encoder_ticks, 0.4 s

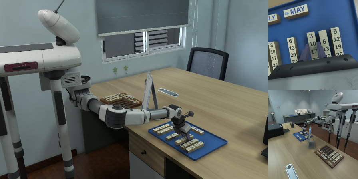R joints 78 91 -101 96 -92 51 4, 798 -246 787, 46 12 -88, 26 -97 0, 25. Torso joints 569. Base. Camera 64 -1351 1558, 33 88 -34, 93 -36 -3
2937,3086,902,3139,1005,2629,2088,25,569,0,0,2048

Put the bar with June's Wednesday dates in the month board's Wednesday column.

2956,3160,923,3286,999,2676,2229,19,569,0,0,2048
